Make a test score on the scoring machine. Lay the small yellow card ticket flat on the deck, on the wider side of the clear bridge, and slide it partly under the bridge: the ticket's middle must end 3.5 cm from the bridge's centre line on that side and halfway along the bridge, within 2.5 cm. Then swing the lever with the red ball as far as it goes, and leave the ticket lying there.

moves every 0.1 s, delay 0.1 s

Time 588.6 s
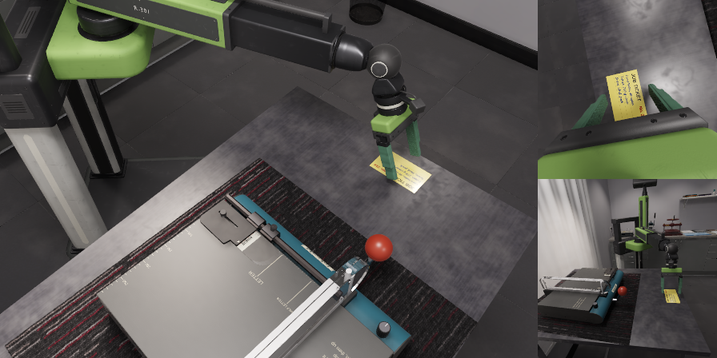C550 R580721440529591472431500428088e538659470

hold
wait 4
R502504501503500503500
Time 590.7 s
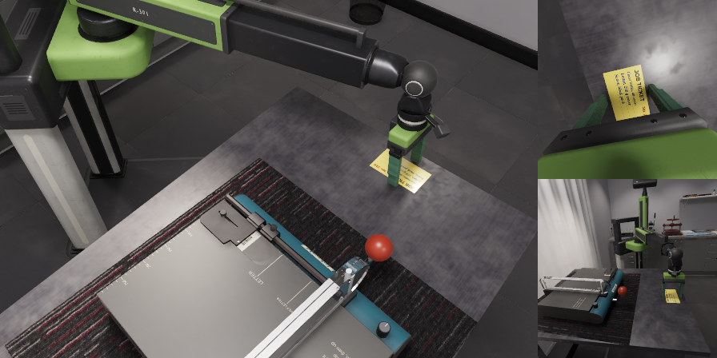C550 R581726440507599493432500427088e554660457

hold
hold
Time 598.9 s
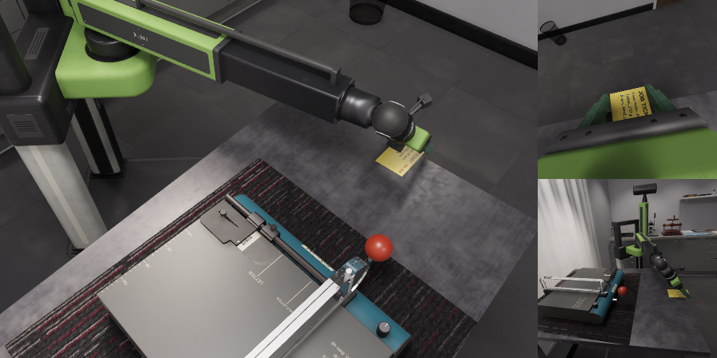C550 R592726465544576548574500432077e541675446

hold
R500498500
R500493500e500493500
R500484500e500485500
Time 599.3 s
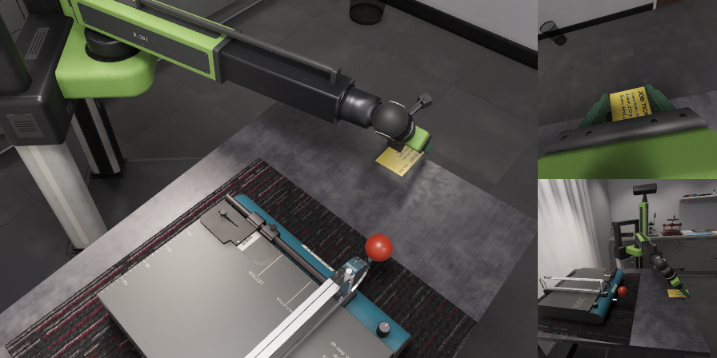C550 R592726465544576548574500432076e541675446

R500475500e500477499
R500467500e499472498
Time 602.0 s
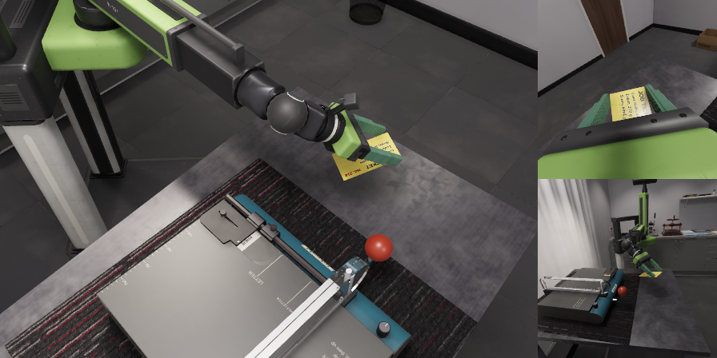C550 R561687424583554517520500402076e490651431

R458493442500524496500
R459495442500524497500
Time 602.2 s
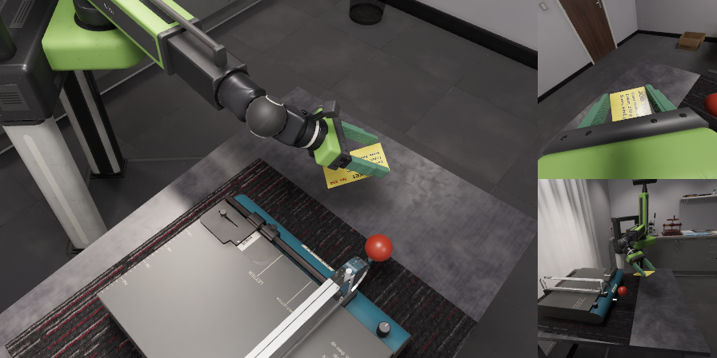C550 R554686415586551506507500400076e481651430

R458496442499524497500
R458496441499525498500
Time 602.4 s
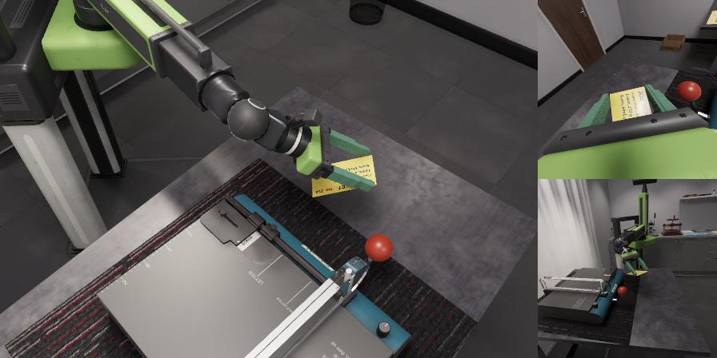C550 R547685405587550495494501400076e475651429

R457496440499525498500
R457496440499524499500
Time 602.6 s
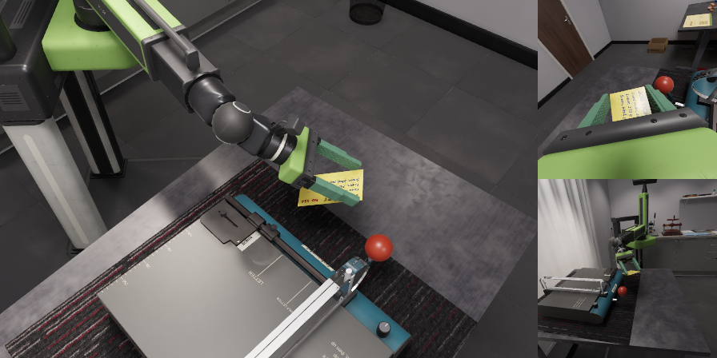C550 R540684396586548483480500402076e469652428

R456497440499523499500
R456498440499522499500
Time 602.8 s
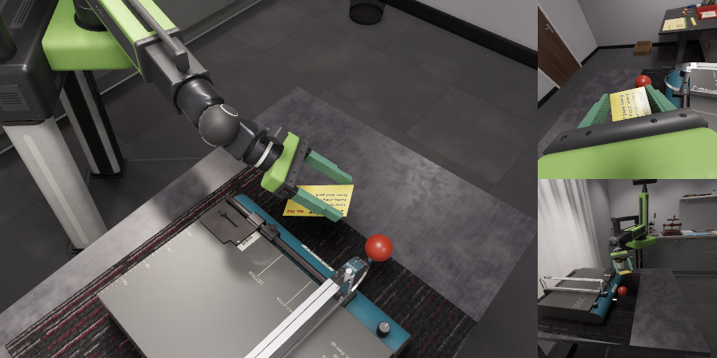C550 R533683386583547471467500406076e464652427

R455499441499520500500
R455501443500518501500
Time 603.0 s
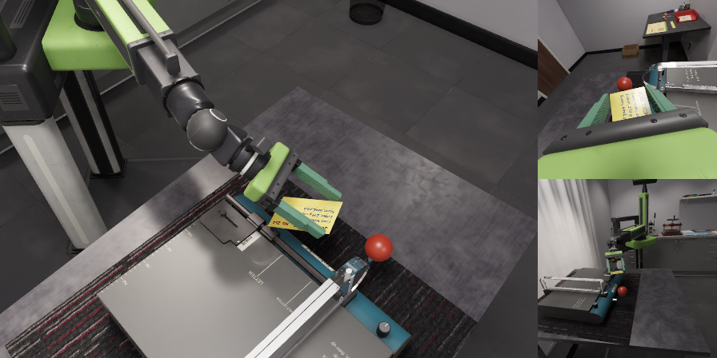C550 R526683377579547461456500410076e460651424

R454506447501516502500
R455510452503514504500
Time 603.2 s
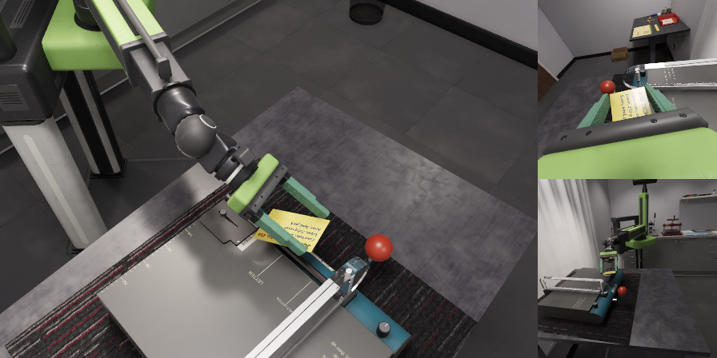C550 R518683367575547453447500415076e457651421

R457514457504512506500
R459517460505511507500
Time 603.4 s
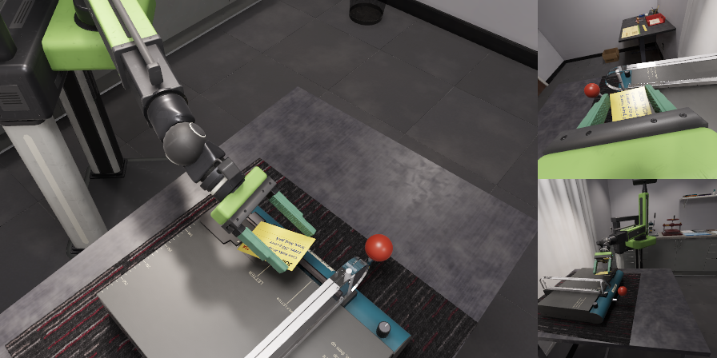C550 R511684359570548448440501420076e453651417

R463519463506510508500
R467520464506509508500
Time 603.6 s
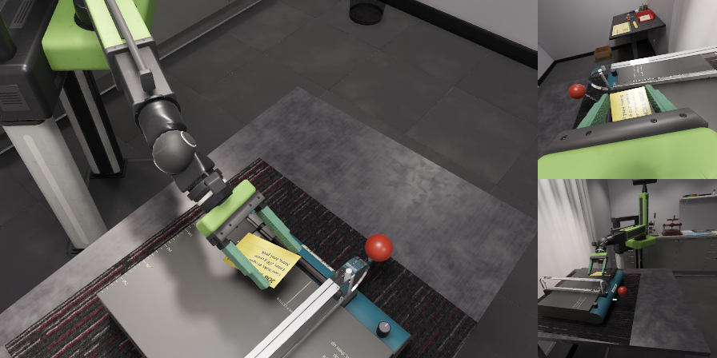C550 R504687352565552445435501424076e450651412

R473521466507507508500
R477521467507506508500
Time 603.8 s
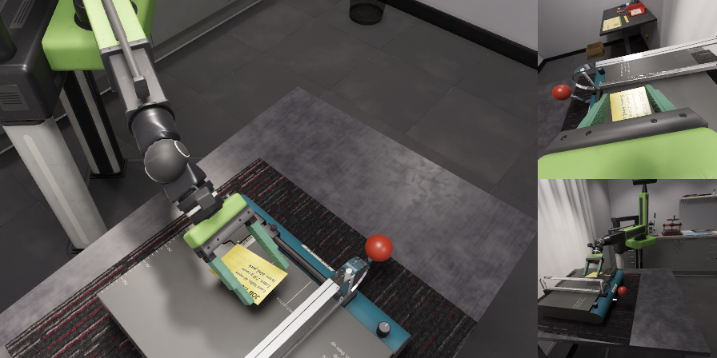C550 R498690347560557444431501427076e448651408

R485521470508504508500
R491520473508503508500
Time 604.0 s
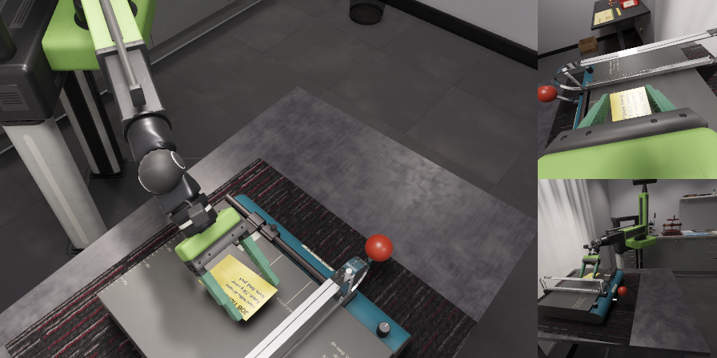C550 R494693341556562444429501430076e448651402

R497518478507501508500
R499515483506501507500
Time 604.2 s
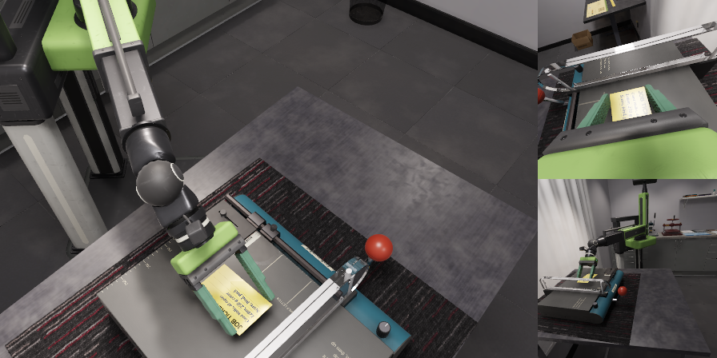C550 R492696336552566446428501431076e448651396

R501511488504500505500
R502508493503500503500
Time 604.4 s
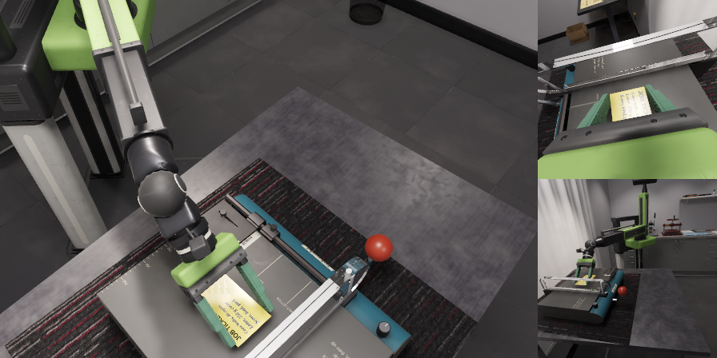C550 R491699333549571449427500431076e450651391

R501505496502500502500
R501502498501500501510
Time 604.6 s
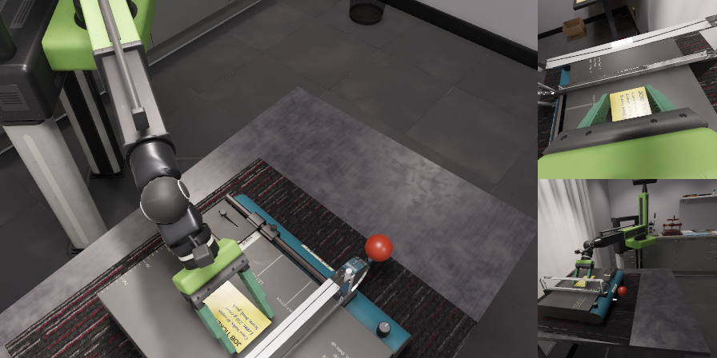C550 R492700332547573450427500431076e451652389

hold
hold
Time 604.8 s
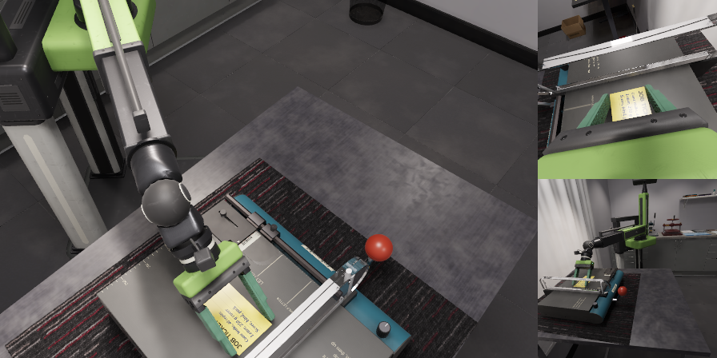C550 R492701331547573450427500431077e452652388

hold
hold
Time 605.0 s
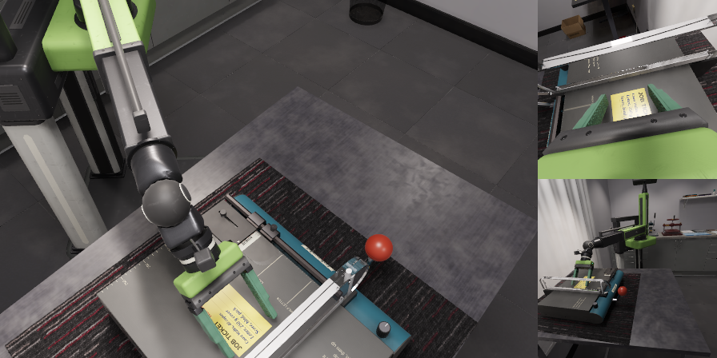C550 R492701331547573450427500431086e452652388

hold
R496496505499500499500
R491492510497500497497
R484492517
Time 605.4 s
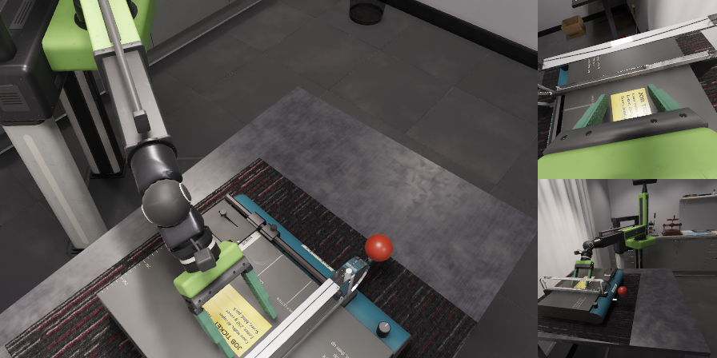C550 R492701331547573450427500431086e452652388

R479495521498500498480
R479498521499500499500
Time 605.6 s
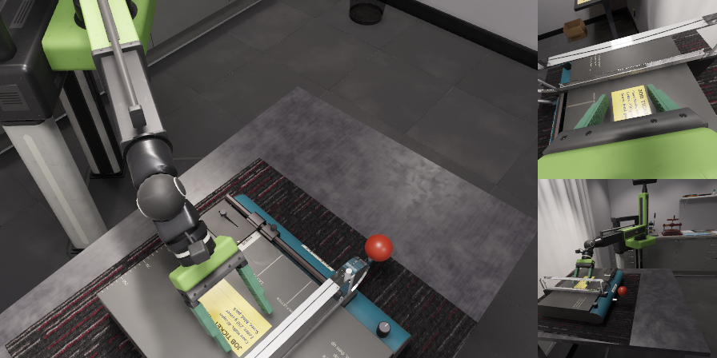C550 R490699334548571449427500431083e449651392

R481499520499500499475
R482500519500500500500
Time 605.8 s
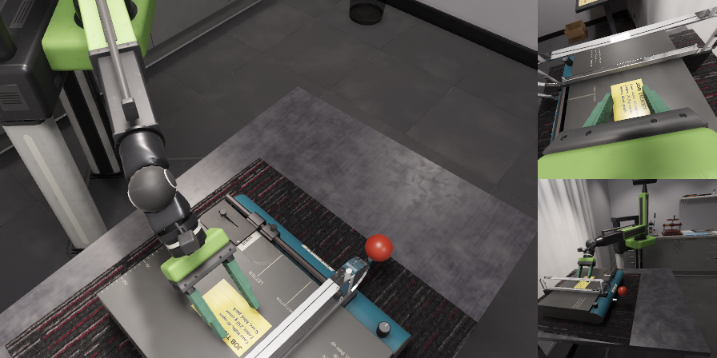C550 R486699337549570448427500431063e445651396

R483502518501500501494
R487506514503500503500
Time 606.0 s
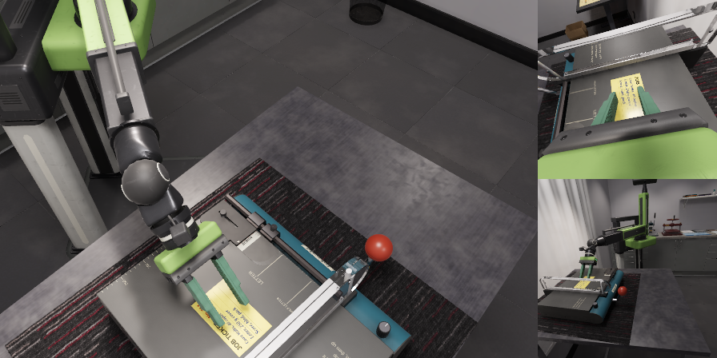C550 R483699341549570448427500431044e442652399

R492509508504500504500
R500509500504500504500
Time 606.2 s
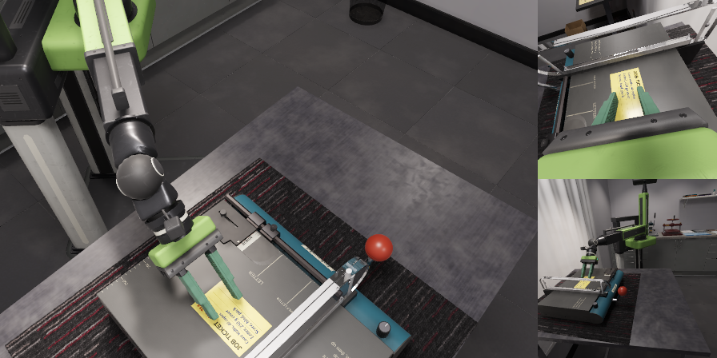C550 R480699343548571449427500431043e440652402

R507506493
R513503487
